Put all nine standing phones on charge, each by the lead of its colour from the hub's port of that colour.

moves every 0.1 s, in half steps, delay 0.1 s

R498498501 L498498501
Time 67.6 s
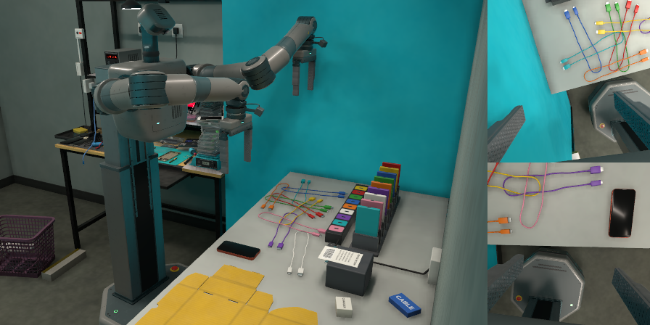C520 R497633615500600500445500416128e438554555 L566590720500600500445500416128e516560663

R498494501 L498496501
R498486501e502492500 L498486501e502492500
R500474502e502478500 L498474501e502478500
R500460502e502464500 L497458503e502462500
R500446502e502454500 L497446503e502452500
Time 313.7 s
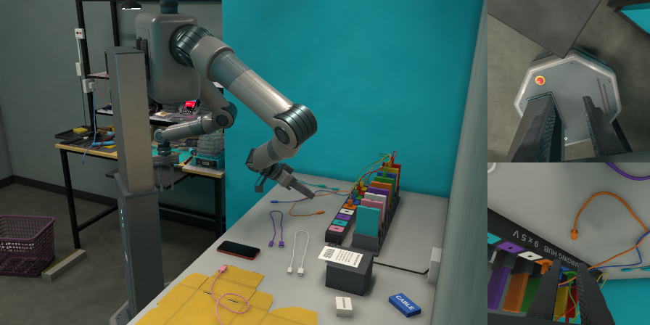C520 R566672636576559527467500594023e537581554 L411715749506597477597500526040e481618739

hold
hold
hold
hold
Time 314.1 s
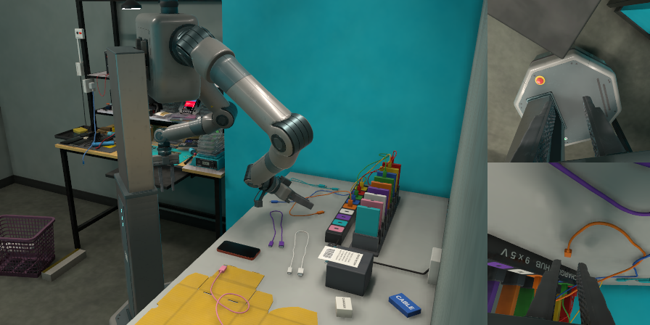C520 R565680637577556530464500593023e536587557 L411715749506597477597500526040e481618739

hold
hold
hold
R500498500
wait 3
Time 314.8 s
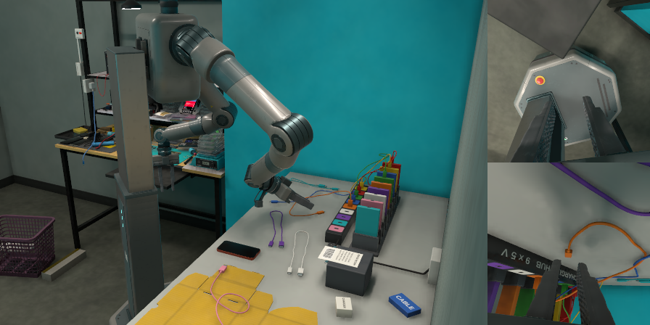C520 R566680637577556529464500593023e536587557 L411715749506597477597500526040e481618739

R517504508500496498500
R538512515500494498500
R556522522500492500500
R562530523500492500500e523498526
R547536517e518504527
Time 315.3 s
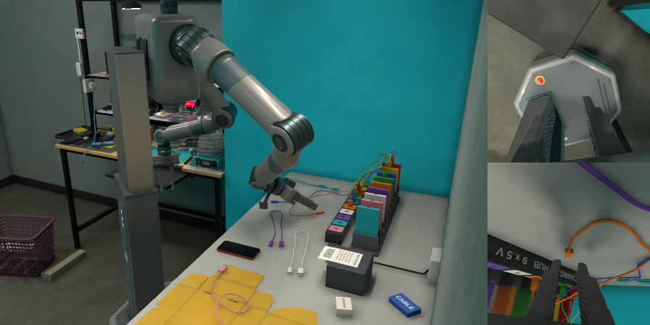C520 R571682639577556532462500592023e537586559 L411715749506597477597500526040e481618739

R526536510500496500500
R507526504
hold
hold
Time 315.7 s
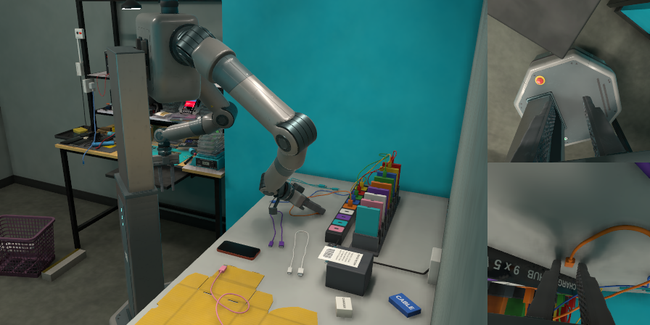C520 R578688641576556534459500591023e539588563 L411715749506597477597500526040e481618739

hold
hold
R496500499500500502477
hold
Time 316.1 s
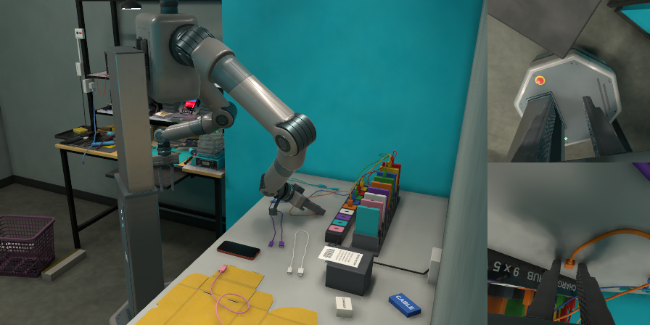C520 R578688641576556534459500591023e539588563 L411715749506597477597500526040e481618739

hold
R495500503500500500500
hold
hold
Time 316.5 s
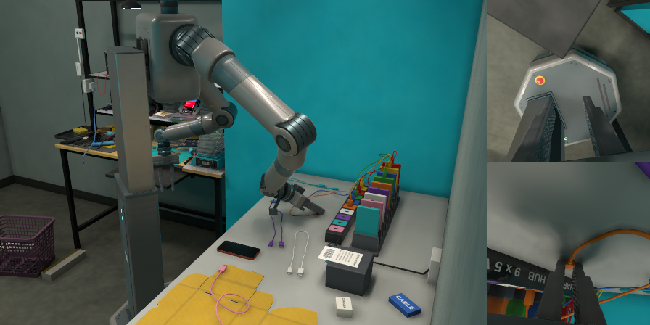C520 R578688641576556534459500591012e539588563 L411715749506597477597500526040e481618739

hold
R498476501
R498448501500502502500
R502408499496512507500
R502382499494526515500e527436480
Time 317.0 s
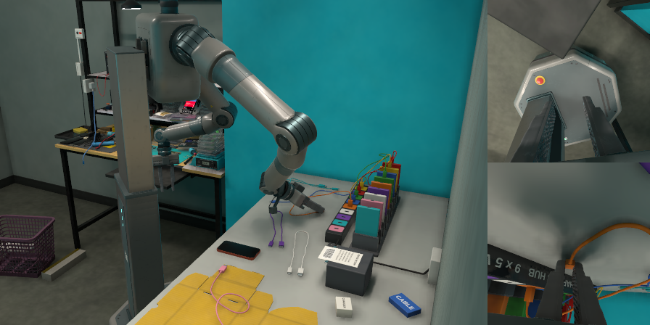C520 R577686641576556534460500591012e539586561 L411715749506597477597500526040e481618739

R507376498492544527500
R505384497491558539500
R501396496493568548500
R497404497496574550500
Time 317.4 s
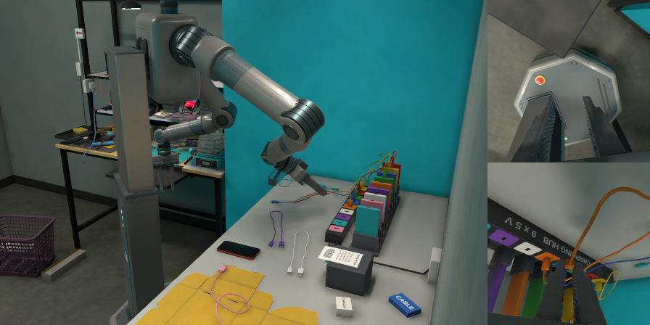C520 R579666640573567515480499598012e545576560 L411715749506597477597500526040e481618739

R495410497502576552500
R494414499506576553500
R498420501514576553500e535448525
R501426502519576550500e526450512
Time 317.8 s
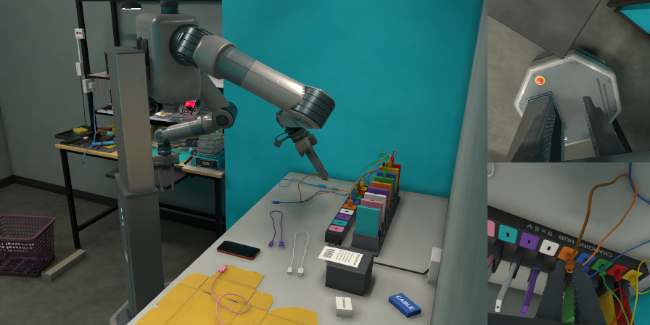C520 R579651639550586489523499597012e552568566 L411715749506597477597500526040e481618739

R510438502526576547500
R518450502531576544500
R527470498536576539500
R533484498541576535500
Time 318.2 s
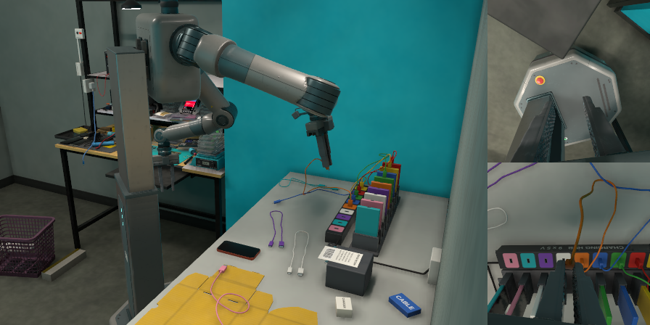C520 R581641639518597486563500578012e555561566 L411715749506597477597500526040e481618739

R534494494542578529500
R534494496546578523500
R530492497545578517500
R530490497547578511500
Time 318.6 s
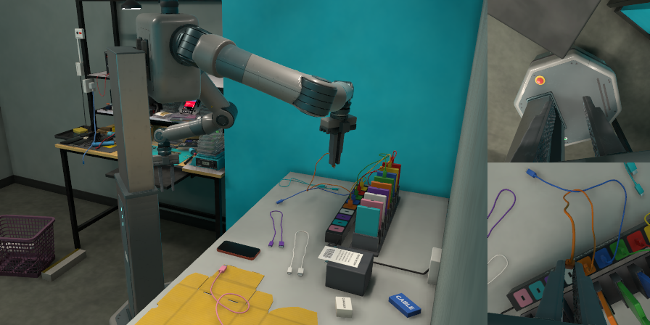C520 R587639639497600507591500542012e551560559 L411715749506597477597500526040e481618739

R528490496546580505500
R530490495545580501500
R539492491547580495500e440482432
R551498483544578490500
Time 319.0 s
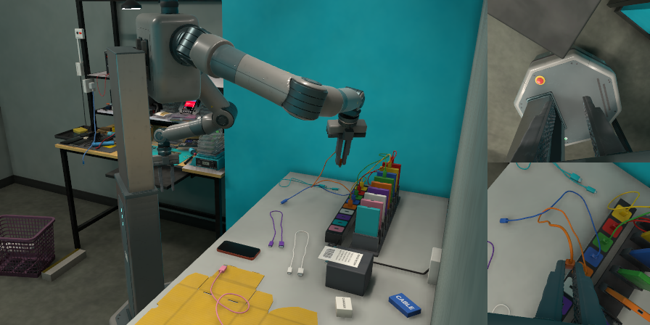C520 R592638638502594534600500496012e542559547 L411715749506597477597500526040e481618739

R580516468535560490500
R606534451522540493500
R623536441512520495500
R625530441
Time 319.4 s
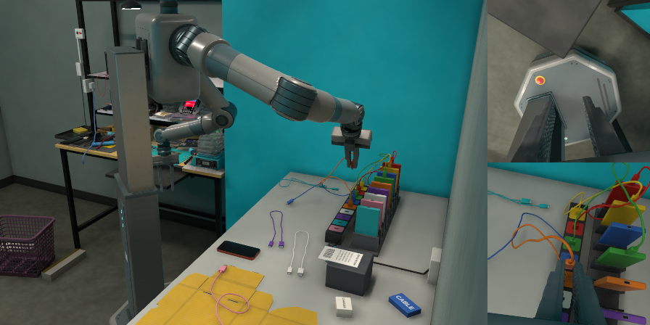C520 R604640633521584550591501460012e535558540 L411715749506597477597500526040e481618739

R605516449
R577506463
R542500477
R519496490
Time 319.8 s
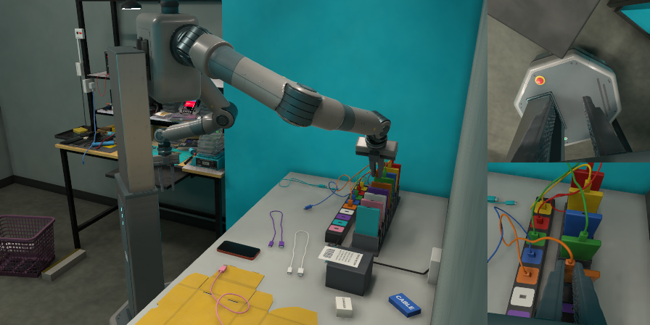C520 R624645624524583551590501456012e539562546 L412715749506597477597500526040e481618739

hold
hold
R498498501
hold
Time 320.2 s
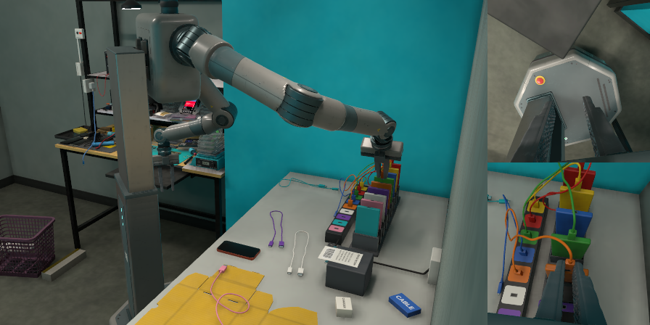C520 R626645622525583550590500456012e540563547 L411715749506597477597500526040e481618739

hold
hold
hold
hold
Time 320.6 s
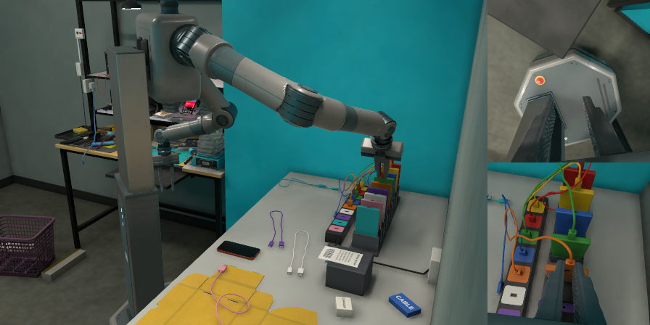C520 R626645622525583550590500456012e540563547 L411715749506597477597500526040e481618739

hold
R496502501
R496508501
R496512501
R496514501
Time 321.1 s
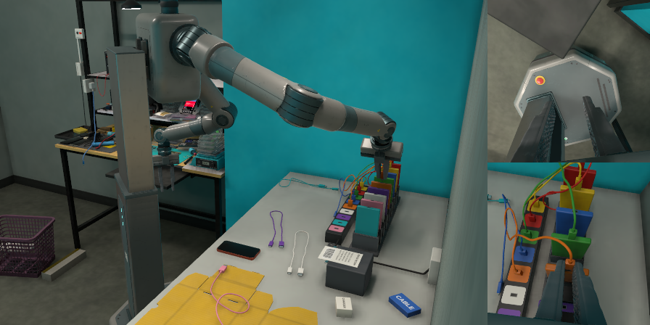C520 R626646622525583550590500456012e540563547 L411715749506597477597500526040e481618739

R496516501
R496520501
R496524501
R496528499
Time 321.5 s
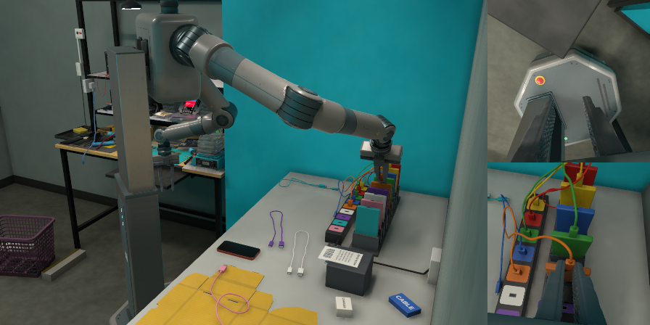C520 R626648623525583551590500456012e540565548 L411715749506597477597500526040e481618739

R495528497
R493528496
R493526496
R494518499
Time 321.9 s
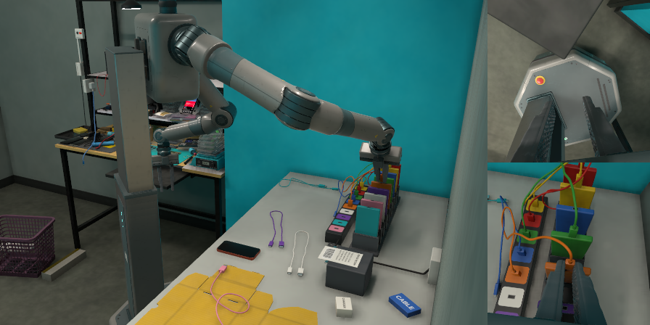C520 R626649622526582552590499456012e539566548 L411715749506597477597500526040e481618739

hold
hold
R492506498
R494498499
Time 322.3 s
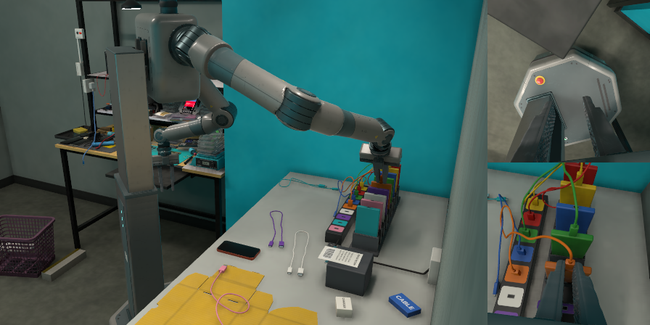C520 R626649623526582551590499456012e539566548 L411715749506597477597500526040e481618739

R494496499
hold
hold
R494496501500500502510
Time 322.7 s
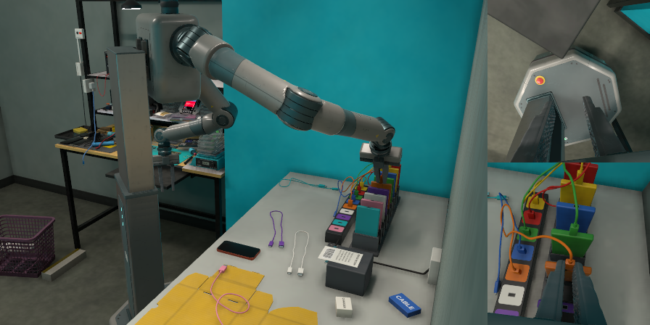C520 R626649622525583550590500456012e540565548 L411715749506597477597500526040e481618739

hold
hold
hold
R498494500
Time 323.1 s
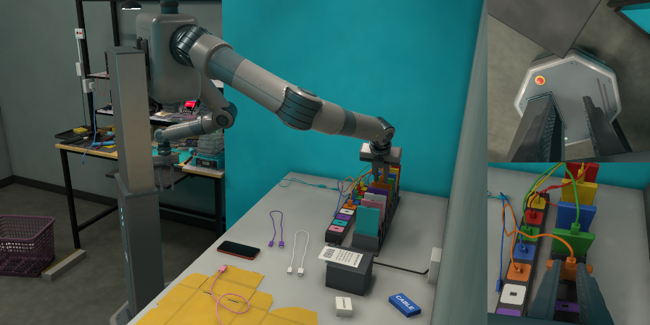C520 R625649622524583550590500456022e539565547 L411715749506597477597500526040e481618739

R492478490
R485456476
R472426460498500500500
R454410452498498500500
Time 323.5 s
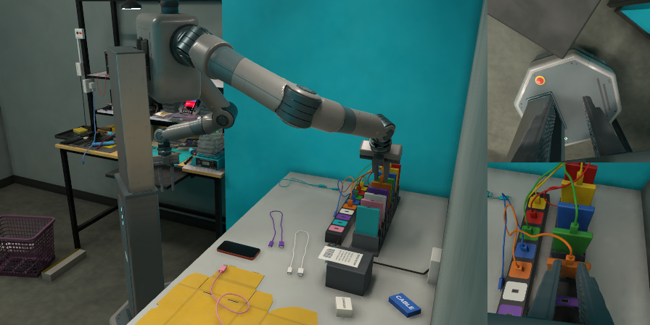C520 R625645620524583550590500456022e538563546 L411715749506597477597500526040e481618739

R419422468493494502500
R386454495488490505500
R366498528486490507500
R364536546486494507500
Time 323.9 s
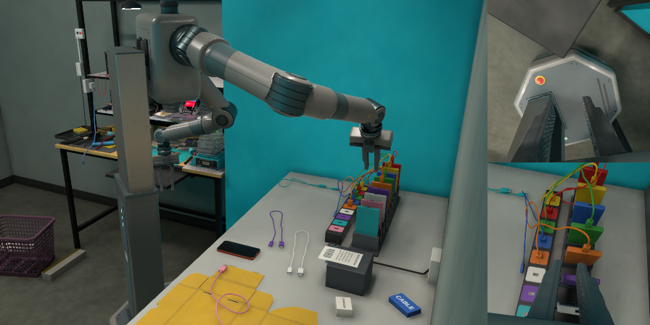C520 R611634615522586547591499459022e531553536 L411715749506597478597500526040e481618739

R372570556490498506500
R384592556493500504500
R405610555490494506500e518554529
R425624556486486507500e532570547
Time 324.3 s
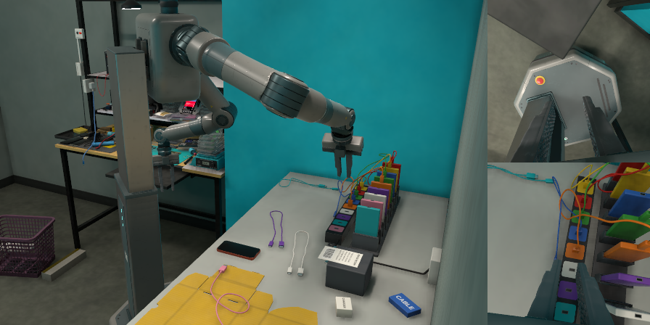C520 R590646624519589542592499460022e528554534 L411715749506597477597500526040e481618739

R460626554486482507500
R490618551488486505500
R509596541493492502500
R513570532
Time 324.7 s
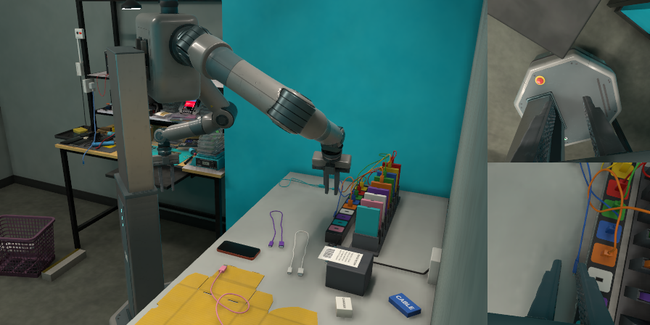C520 R584667633512592536595501468022e534566543 L411715749506597477597500526040e481618739

R510538519
hold
R500502502
hold
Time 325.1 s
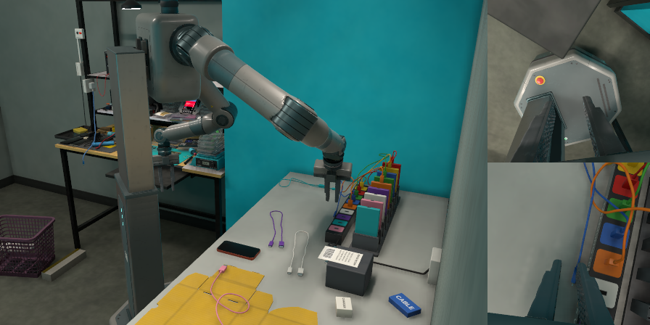C520 R586674636511593536595500469022e537573549 L411715749506597477597500526040e481618739

hold
R508500508500506500492
R519500517500514500500
R525500523500518500500
R525500523500520500500
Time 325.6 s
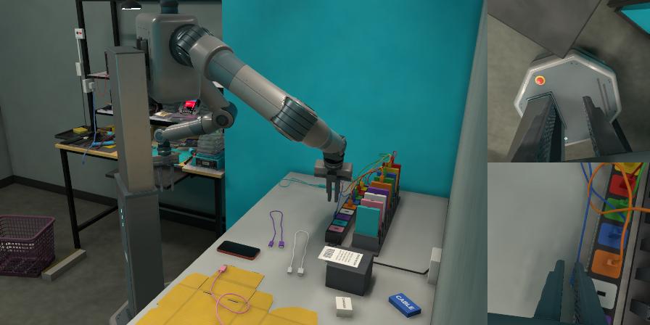C520 R588675637512593535594500466014e537574550 L411715749506597477597500526040e481618739

R517500516
hold
R501498504
hold
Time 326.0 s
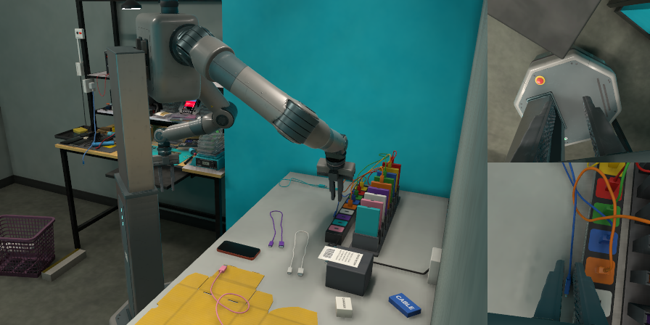C520 R591675640515593534591501458014e538576552 L411715749506597477597500526040e481618739

hold
R500508508
R505518515499502498500
R507528520
R509530521
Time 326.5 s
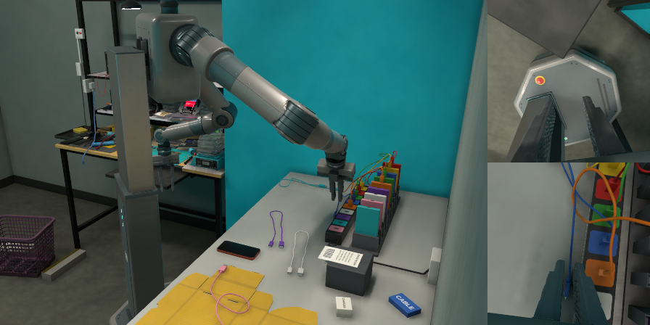C520 R592677641516593534591500458014e539577554 L411715749506597477597500526040e481618739

R507528520500502500500
R506526518
R503516513500502500500
R501508506
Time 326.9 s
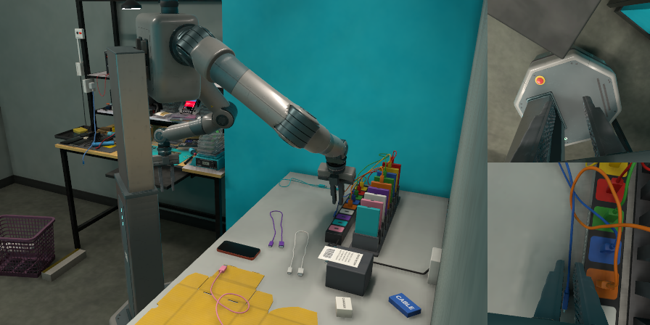C520 R594682644516593534590500457014e540581558 L411715749506597477597500526040e481618739

hold
hold
hold
R498496501500500500497
hold
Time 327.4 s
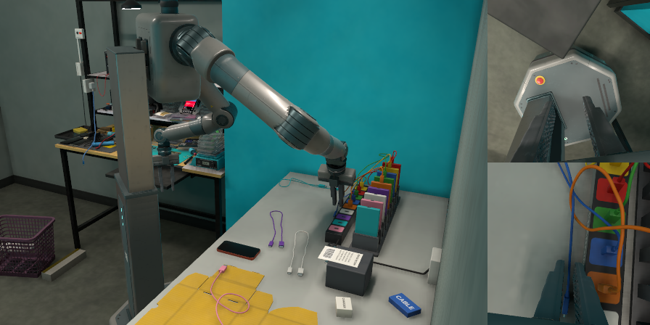C520 R594683645516593534590500456014e540582559 L411715749506597477597500526040e481618739

R498498501500500500497
hold
R498498501500500500497
hold
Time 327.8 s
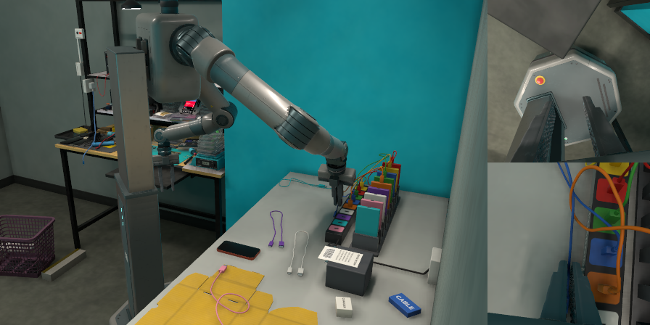C520 R594683645516593534590500456005e540582559 L411715749506597477597500526040e481618739

hold
hold
hold
R478486505498502500508
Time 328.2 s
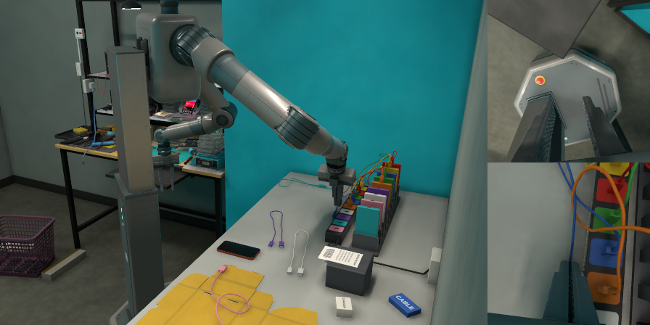C520 R594683645516593534590500456002e540582559 L411715749506597477597500526040e481618739

R458476513
R433474521493506502500
R419480528490508506500
R410486534486510507500
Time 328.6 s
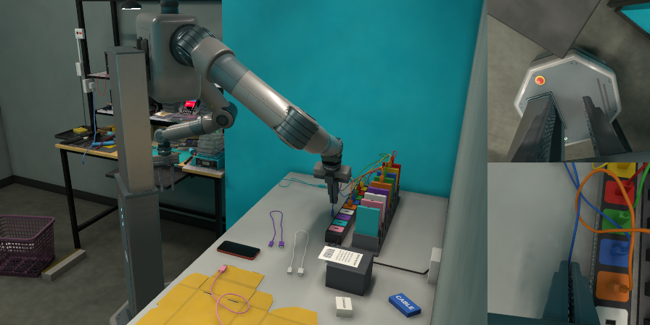C520 R589681646517593532589500455003e539582558 L411715749506597477597500526040e481618739

R409492538486510509500
R409496538486510509500e509526533
R408498540485510511500
R408498540483510510500
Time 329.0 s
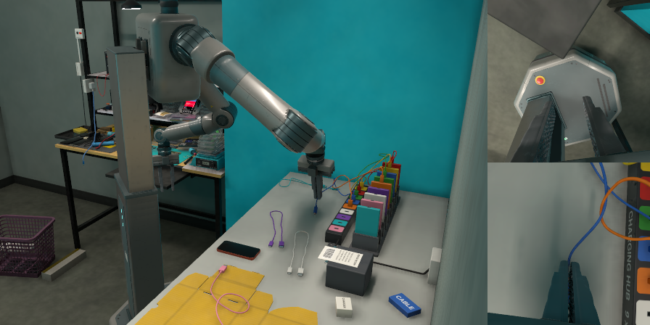C520 R574679652514596524586500449003e539586561 L411715749506597477597500526040e481618739

R410500542483510510500
R410502542483510510500
R411506545483512512500
R413508547482514514500
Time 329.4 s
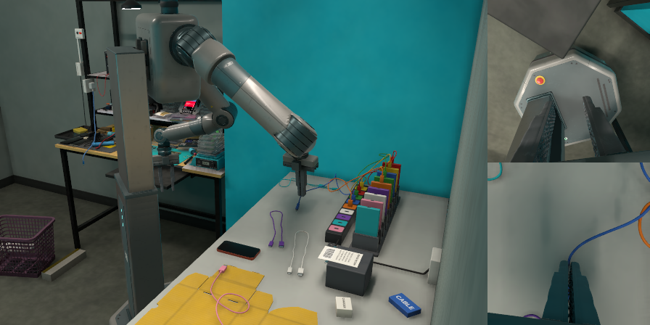C520 R559679659509599514583500444003e540592569 L411715749506597477597500526040e481618739

R421514547482516514500
R453530540485516511500
R489546530487514509500
R521550515
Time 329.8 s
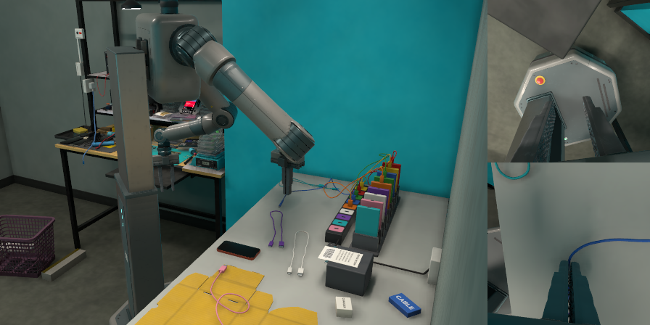C520 R546682667502600503578500437003e541600581 L411715749506597477597500526040e481618739

R536542504
R529526499
R515510497
R504502499
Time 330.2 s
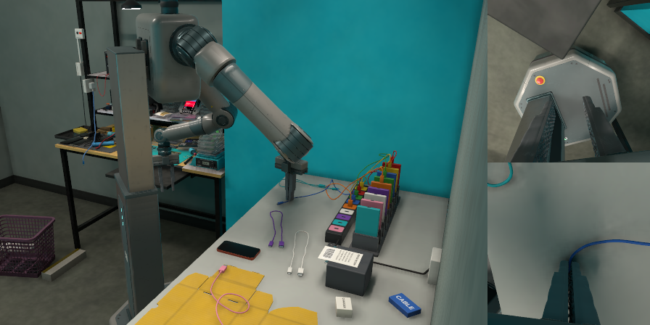C520 R550690669499600500575500434003e541603587 L411715749506597477597500526040e481618739

hold
hold
hold
hold
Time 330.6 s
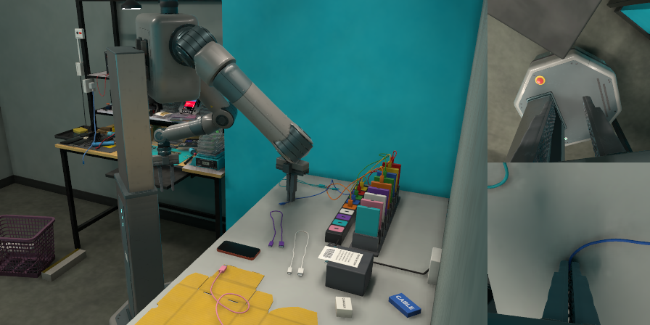C520 R551690668500600500575500434003e541603586 L411715749506597477597500526040e481618739

hold
hold
hold
hold
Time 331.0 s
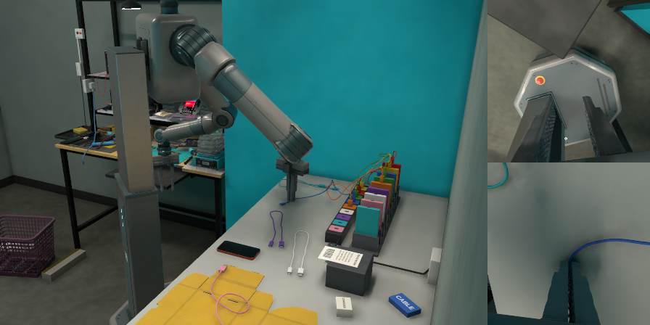C520 R551690668500600500575500434003e541603587 L411715749506597477597500526040e481618739

hold
R498498500500500500521
hold
hold
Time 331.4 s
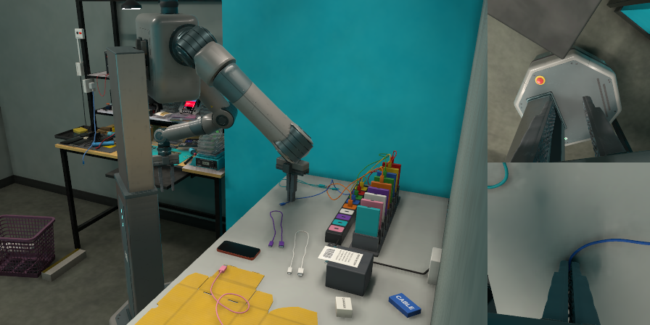C520 R551690668500600500575500434003e541603587 L411715749506597477597500526040e481618739

hold
R498494500
R498474501
R498448500e517478496
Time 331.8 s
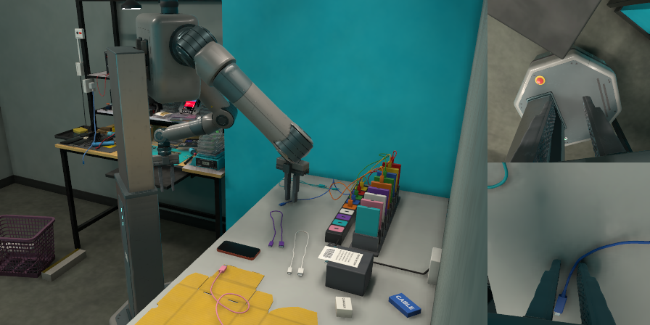C520 R551690668500600500575500434024e541603586 L411715749506597477597500526040e481618739

R497414497498500501500e528464494
R491392486490500508500
R479394458474502523500
R467412432456502539500
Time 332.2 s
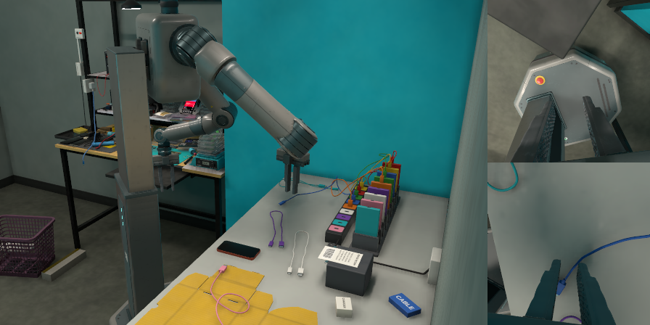C520 R551678668499600499575500434024e545598585 L411715749506597477597500526040e481618739

R465438424442500552500e550462565
R471452433435496556500e561452597
R488452462433492558500e572438639
R510442492433490556500e566434670
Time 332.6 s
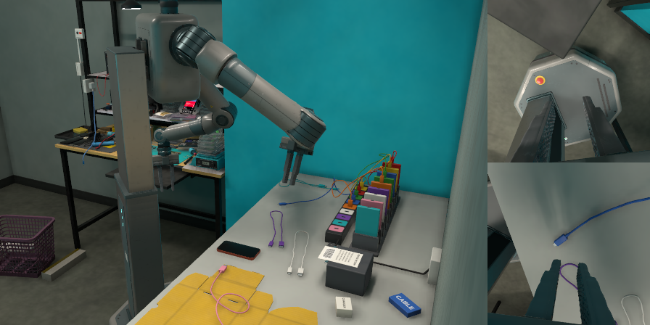C520 R546667656474592471575500434024e552591593 L411715749506597477597500526040e481618739

R526438521439488547500e550440687
R534440539448488539500e530446692
R532450547458490531500e514442691
R515496551480504514500e506450645
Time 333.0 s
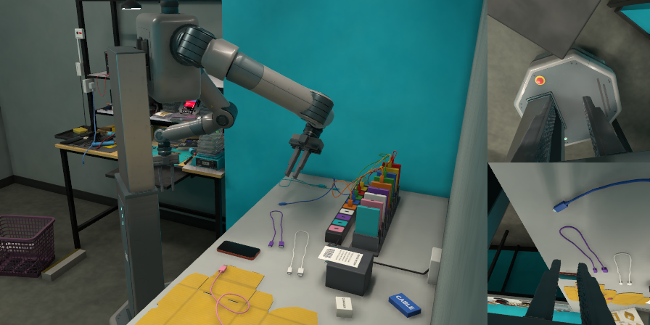C520 R549658657454565440579500439024e562581622 L411715749506597477597500526040e481618739

R494554550503518497500e497474582
R483600537513522487500e485516538
R485618519513516487500e473546526
R490606506
